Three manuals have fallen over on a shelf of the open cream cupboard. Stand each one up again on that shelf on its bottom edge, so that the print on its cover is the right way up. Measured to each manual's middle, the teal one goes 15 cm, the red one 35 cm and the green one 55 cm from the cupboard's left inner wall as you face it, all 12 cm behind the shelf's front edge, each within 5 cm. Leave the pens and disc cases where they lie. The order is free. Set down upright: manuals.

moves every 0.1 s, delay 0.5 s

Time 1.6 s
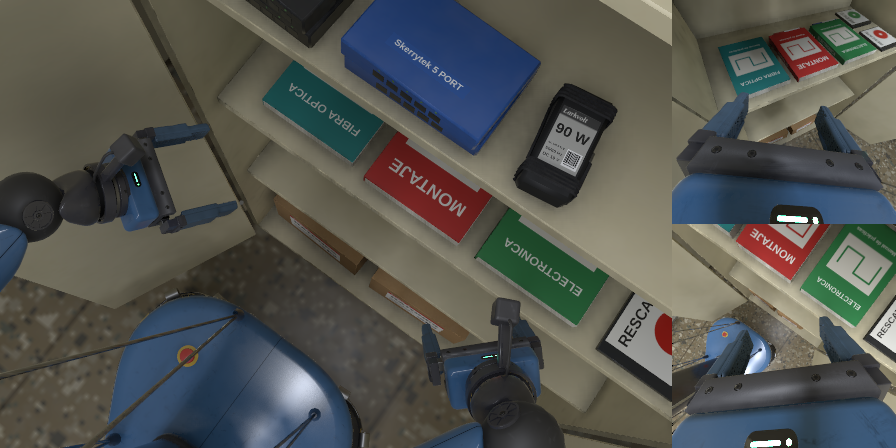C577 R539713265499586551599493515094e469678200 L461711315577553535535510407094e369664231

hold
R500501500 L500501500
R500504500e500504500 L500504500e500504500
R500508500e500509500 L500508500e500509500
R500512500e500513500 L500512500e500513500
R500515500e500516500 L500515500e500516500
R500519500e500519500 L500519500e500519500
R500522500e499520500 L500522500e500521500
R500525500e499520499 L500525500e500521501
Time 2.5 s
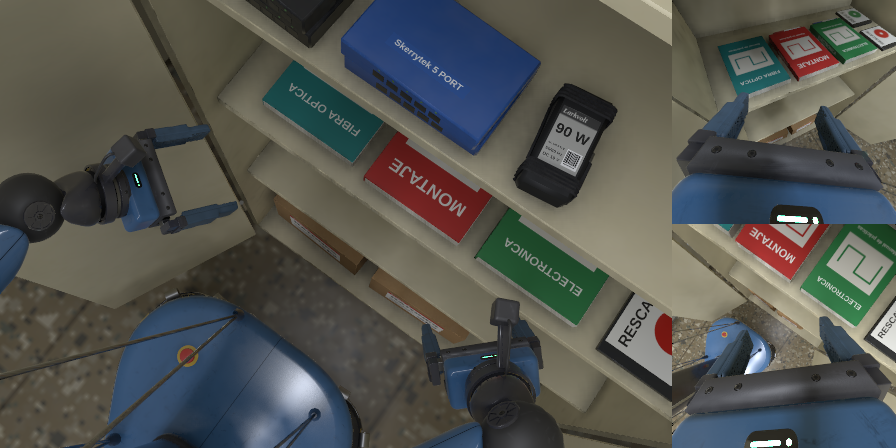C577 R539715265499586551599493515094e469679200 L461712315577553535535510407094e369665231

R500524500e499520500 L500524500e500521501
R500520500e500520500 L500520500e500520500
R500519500e500520500 L500519500e500520500
R500519500e500520500 L500519500e500520500
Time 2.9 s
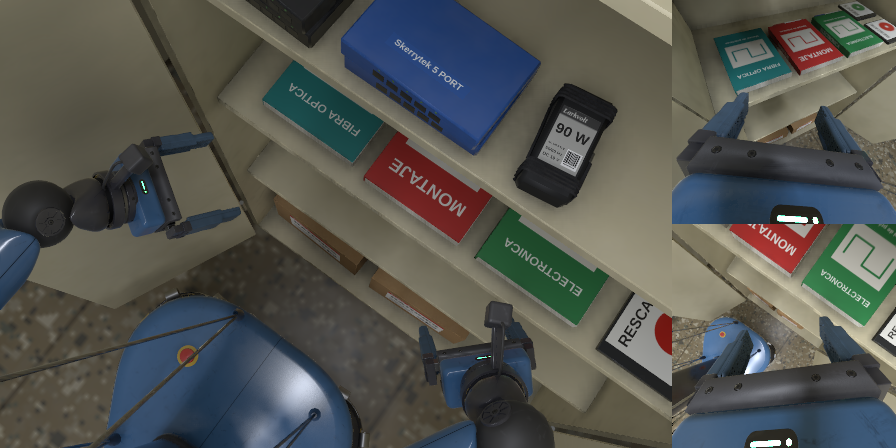C577 R539723265499586551599493515094e469686200 L461720315577553535535510407094e369672231

R500520500e500520500 L500520500e500520500
R500519500e500520500 L500519500e500520500
R500520500e500520500 L500520500e500520500
R500519500e500520500 L500519500e500520500
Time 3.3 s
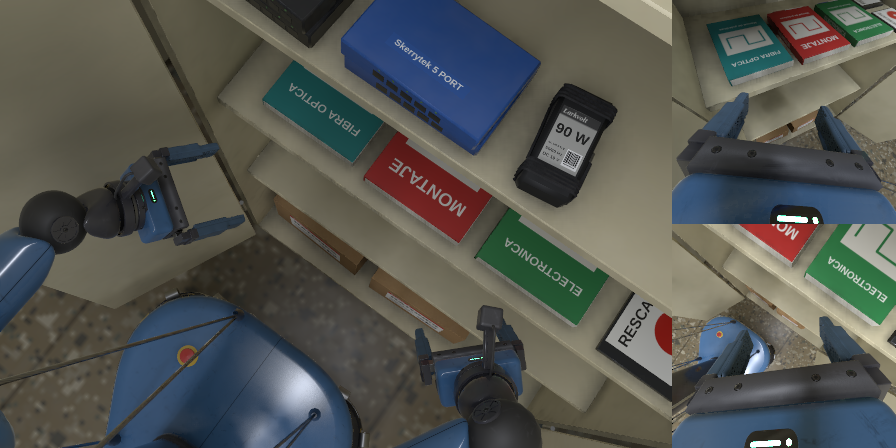C577 R539733265499586551599493515094e469694200 L461730315577553535535510407094e370681231

R500519500e500520500 L500519500e500520500
R500520500e500520500 L500520500e500520500
R500520500e500520500 L500520500e500520500
R500519500e500520500 L500519500e500520499
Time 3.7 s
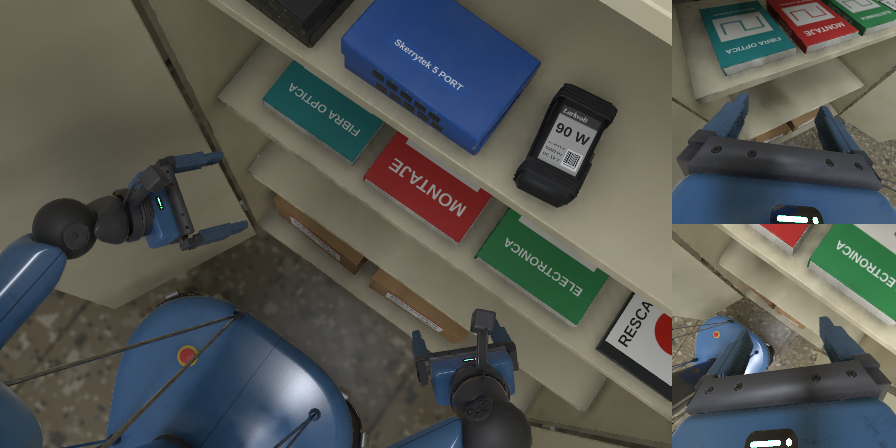C577 R539741265499586551599493515094e469703200 L461739315577553535535510407094e370690231

R500518500e500520500 L500518500e500520499
R500520500e500520500 L500520500e500520500
R500520500e500520500 L500520500e500520500
R500521500e500520500 L500521500e500520500
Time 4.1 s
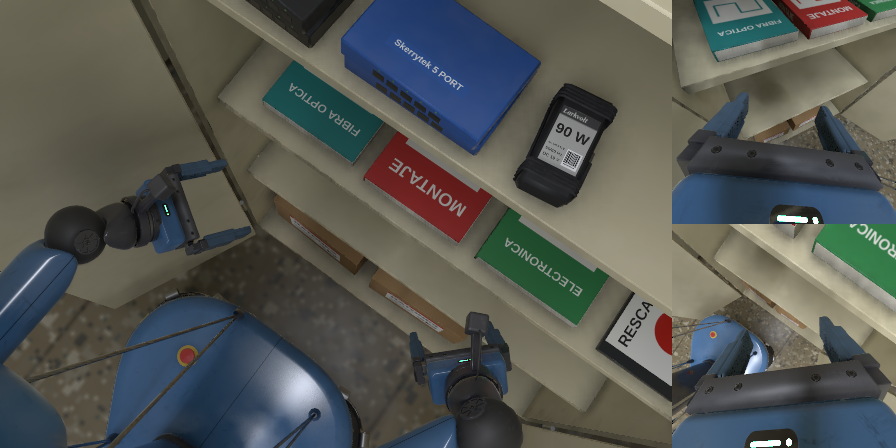C577 R539751265499586551599493515094e469712200 L461748315577553535535510407094e370698232

R500520500e500520500 L500520500e500520499
R500520500e500520500 L500519500e500520500
R500518500e500520500 L500518500e500520499
R500518500e500520500 L500519500e500520499
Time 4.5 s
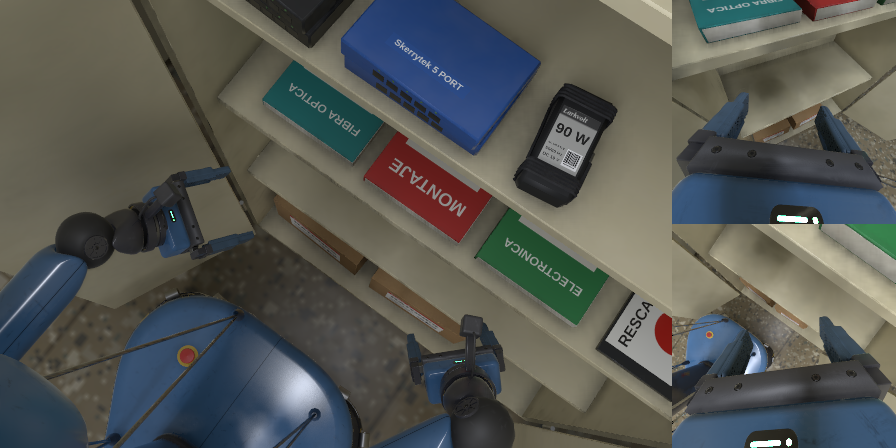C577 R539759265499586551599493515094e469721200 L461757315577553535535510407094e370707231

R500520500e500520500 L499521500e500520500
R500521500e500520500 L500520500e500520500
R500520500e500520500 L500519500e500520500
R500519500e500520500 L500519500e500520500
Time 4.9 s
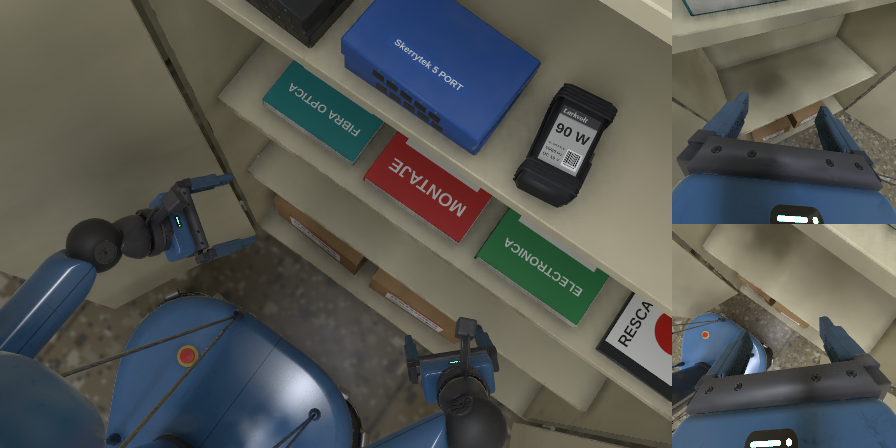C577 R539768265499586551599493515094e469730200 L461766315577553535535510407094e370716232

R500519500e500520500 L500519500e500520500
R500520500e500520500 L500520500e500520500
R500520500e500520500 L500520500e500520500
R500517500e500520500 L500517500e500520499
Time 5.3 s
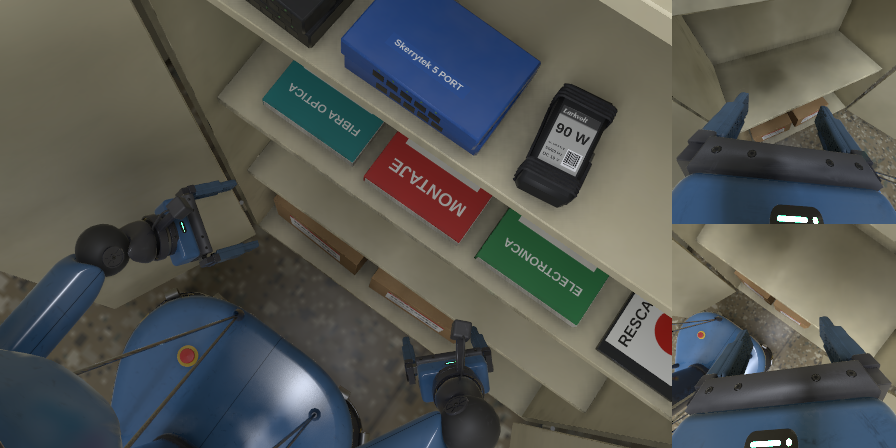C577 R539777265499586551599493515094e469739200 L461774315577553535535510407094e370725231

R500513500e501520500 L500513500e499519499
R500509500e501514500 L500509500e499513499
Re500506500 L500505500e500506500
R500501500
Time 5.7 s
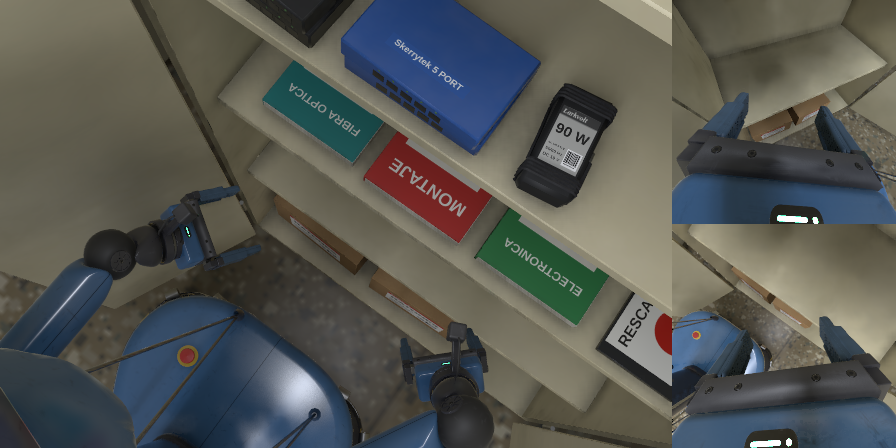C577 R539786265499586551599493515094e469748200 L461783315577553535535510407094e370734231

hold
hold
R500498501500495497493
R501493503501489493476
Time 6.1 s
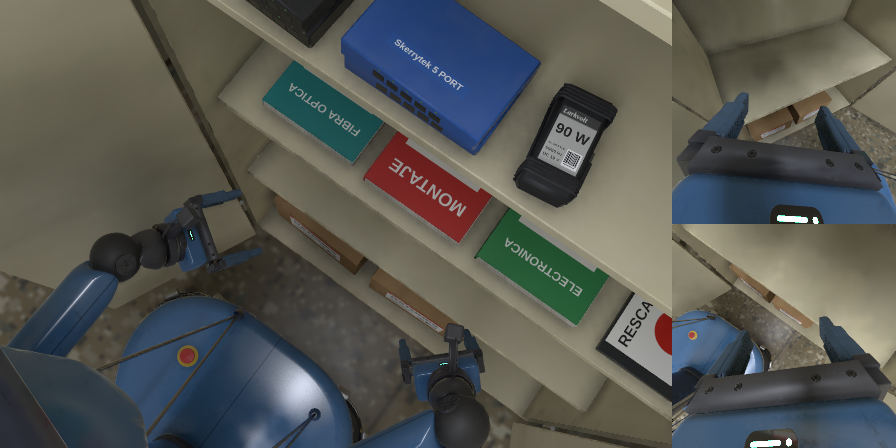C577 R539791265499586551599493515094e469756200 L461788315577553535535510407094e369742231

R502487505502480488500
R502483507502473484463
R503481509502469482500
R504480510502467480478
R503480509502467480500
